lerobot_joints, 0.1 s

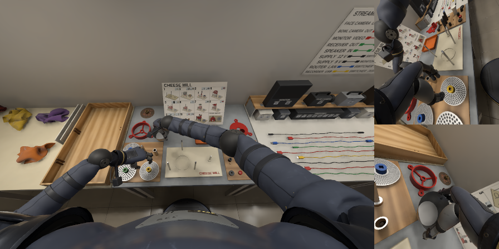R joints 53 -8 -85 48 36 -39 31, 557 168 936, 1 0 -100, 76 64 1, 96, tips 16 -16 121, 21 109 123, 4 99 125, -12 96 121, -28 97 106. L joints -15 51 -17 122 56 -52 -27, 338 218 980, 0 0 -100, -57 82 0, 40, tips 15 -19 124, 24 -74 125, 7 -75 125, -10 -40 66, -21 -39 59. Torso joints 923. Base. Head 0 54. Camera 117 1 1625, 59 0 -81, 0 -100 0
{"right_j1.pos": 52.7, "right_j2.pos": -8.1, "right_j3.pos": -85.5, "right_j4.pos": 48.4, "right_j5.pos": 36.0, "right_j6.pos": -39.3, "right_j7.pos": 31.3, "right_grip.pos": 100, "right_thumb_x.pos": 16.0, "right_thumb_y.pos": -15.9, "right_thumb_z.pos": 121.1, "right_index_x.pos": 20.9, "right_index_y.pos": 109.4, "right_index_z.pos": 122.8, "right_middle_x.pos": 3.9, "right_middle_y.pos": 98.8, "right_middle_z.pos": 125.1, "right_ring_x.pos": -12.4, "right_ring_y.pos": 96.5, "right_ring_z.pos": 121.4, "right_little_x.pos": -28.0, "right_little_y.pos": 97.3, "right_little_z.pos": 106.0, "left_j1.pos": -15.0, "left_j2.pos": 50.6, "left_j3.pos": -17.0, "left_j4.pos": 121.8, "left_j5.pos": 55.7, "left_j6.pos": -51.7, "left_j7.pos": -27.1, "left_grip.pos": 42, "left_thumb_x.pos": 14.9, "left_thumb_y.pos": -19.0, "left_thumb_z.pos": 124.2, "left_index_x.pos": 23.7, "left_index_y.pos": -73.8, "left_index_z.pos": 125.3, "left_middle_x.pos": 6.5, "left_middle_y.pos": -74.6, "left_middle_z.pos": 125.2, "left_ring_x.pos": -9.9, "left_ring_y.pos": -39.9, "left_ring_z.pos": 66.2, "left_little_x.pos": -21.0, "left_little_y.pos": -39.5, "left_little_z.pos": 59.5, "t1.pos": 923.3, "forward.pos": 0.0, "left.pos": 0.0, "turn_left.pos": 0.0, "pan.pos": 0.0, "tilt.pos": 54.3}

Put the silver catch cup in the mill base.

{"right_j1.pos": 53.0, "right_j2.pos": -9.5, "right_j3.pos": -85.3, "right_j4.pos": 44.8, "right_j5.pos": 38.4, "right_j6.pos": -37.8, "right_j7.pos": 28.7, "right_grip.pos": 94, "right_thumb_x.pos": 14.8, "right_thumb_y.pos": -6.4, "right_thumb_z.pos": 123.1, "right_index_x.pos": 19.7, "right_index_y.pos": 97.5, "right_index_z.pos": 126.7, "right_middle_x.pos": 3.9, "right_middle_y.pos": 92.0, "right_middle_z.pos": 125.2, "right_ring_x.pos": -12.3, "right_ring_y.pos": 96.5, "right_ring_z.pos": 121.3, "right_little_x.pos": -27.3, "right_little_y.pos": 96.8, "right_little_z.pos": 105.8, "left_j1.pos": -13.3, "left_j2.pos": 50.0, "left_j3.pos": -17.7, "left_j4.pos": 120.4, "left_j5.pos": 56.3, "left_j6.pos": -52.4, "left_j7.pos": -27.6, "left_grip.pos": 42, "left_thumb_x.pos": 14.7, "left_thumb_y.pos": -18.9, "left_thumb_z.pos": 124.3, "left_index_x.pos": 23.7, "left_index_y.pos": -73.2, "left_index_z.pos": 125.3, "left_middle_x.pos": 6.8, "left_middle_y.pos": -74.2, "left_middle_z.pos": 125.3, "left_ring_x.pos": -9.9, "left_ring_y.pos": -40.0, "left_ring_z.pos": 66.4, "left_little_x.pos": -20.7, "left_little_y.pos": -39.5, "left_little_z.pos": 59.3, "t1.pos": 923.3, "forward.pos": -3.7, "left.pos": 0.0, "turn_left.pos": 0.0, "pan.pos": 0.0, "tilt.pos": 54.3}
